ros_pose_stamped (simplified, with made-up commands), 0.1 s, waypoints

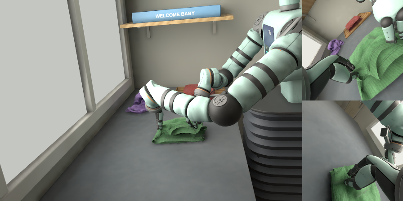R 382 102 831, 1 -1 -100, 71 71 0, 3, tips 12 23 105, 18 38 104, 3 39 106. L 523 112 832, 0 0 -100, -17 99 0, 0, tips 18 -39 103, 18 -53 104, 6 -40 105. Base. Camera 323 1092 1290, 21 -92 -32, -98 -19 -9
right_pose: {position: {x: 0.3815, y: 0.1020, z: 0.8309}, orientation: {x: 0.382, y: 0.924, z: -0.003, w: 0.004}}
right_gripper: {position: 0.0026}
right_thumb: {thumb_x: 0.0121, thumb_y: 0.0229, thumb_z: 0.1045}
right_index: {index_x: 0.0178, index_y: 0.0375, index_z: 0.1039}
right_middle: {middle_x: 0.0028, middle_y: 0.0387, middle_z: 0.1057}
left_pose: {position: {x: 0.5228, y: 0.1119, z: 0.8316}, orientation: {x: 0.085, y: -0.996, z: -0.001, w: 0.000}}
left_gripper: {position: 0.0000}
left_thumb: {thumb_x: 0.0178, thumb_y: -0.0392, thumb_z: 0.1025}
left_index: {index_x: 0.0185, index_y: -0.0534, index_z: 0.1040}
left_middle: {middle_x: 0.0063, middle_y: -0.0399, middle_z: 0.1047}
base: {forward: 0.0000, left: 0.0000, turn_left: 0.000}

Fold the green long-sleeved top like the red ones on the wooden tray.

right_pose: {position: {x: 0.3814, y: 0.0955, z: 0.8332}, orientation: {x: 0.382, y: 0.924, z: -0.003, w: 0.004}}
right_gripper: {position: 0.0012}
right_thumb: {thumb_x: 0.0159, thumb_y: 0.0516, thumb_z: 0.0932}
right_index: {index_x: 0.0146, index_y: 0.0211, index_z: 0.0947}
right_middle: {middle_x: 0.0047, middle_y: 0.0292, middle_z: 0.1004}
left_pose: {position: {x: 0.5228, y: 0.1082, z: 0.8335}, orientation: {x: 0.085, y: -0.996, z: -0.001, w: 0.000}}
left_thumb: {thumb_x: 0.0165, thumb_y: -0.0592, thumb_z: 0.0912}
left_index: {index_x: 0.0168, index_y: -0.0411, index_z: 0.1003}
left_middle: {middle_x: 0.0047, middle_y: -0.0325, middle_z: 0.1005}
base: {forward: 0.0000, left: -0.0003, turn_left: 0.000}
